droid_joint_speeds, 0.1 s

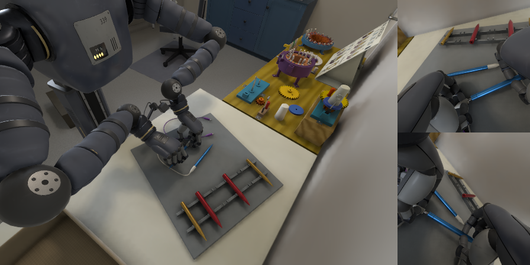R joints 73 33 -119 131 1 -94 106, 423 -96 28, 31 -9 -95, 95 12 30, 0, tips 18 38 105, 19 55 107, 7 45 62, -10 43 56, -22 42 51. L joints 65 30 -105 122 16 -76 122, 416 2 3, 2 -34 -94, -99 -12 3, 0, tips 19 -37 105, 19 -54 107, 7 -45 62, -10 -43 56, -22 -42 51. Torso joints 681. Base. Camera 607 -390 603, -24 60 -76, 89 44 7

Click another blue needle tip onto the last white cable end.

[-0.01, -0.03, 0.01, -0.01, 0.00, -0.02, 0.00, 1.00, 0.000, 0.000, 0.000, 0.000, 0.000, 0.000, 0.000, 0.000, 0.000, 0.000, 0.000, 0.000, 0.000, 0.000, 0.000, 0.00, 0.01, 0.00, 0.00, 0.00, 0.00, 0.00, 1.00, 0.000, 0.000, 0.000, 0.000, 0.000, 0.000, 0.000, 0.000, 0.000, 0.000, 0.000, 0.000, 0.000, 0.000, 0.000, 0.000, 0.000, 0.000, 0.00]
